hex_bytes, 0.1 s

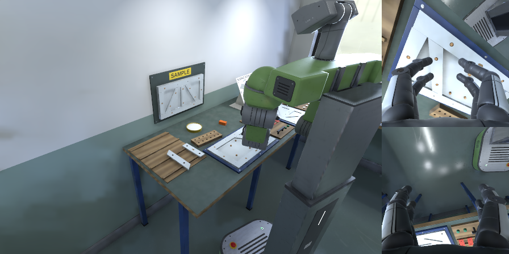R 919 680 1111, -1 100 1, -88 -1 -47, 126, tips 18 -74 147, 18 74 147, -18 74 147, -18 -74 147. L 447 722 1135, -1 100 1, -24 0 -97, 50, tips 18 32 146, 18 -33 146, -18 -33 146, -18 33 147. Base. Camera 809, 0 51 86, 100 0 0

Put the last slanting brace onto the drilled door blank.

7D380E7FE80580C8000008008008008008008008008008008008008007D77E88087FA80C8009AF800800800800800800800800800800800800808802800
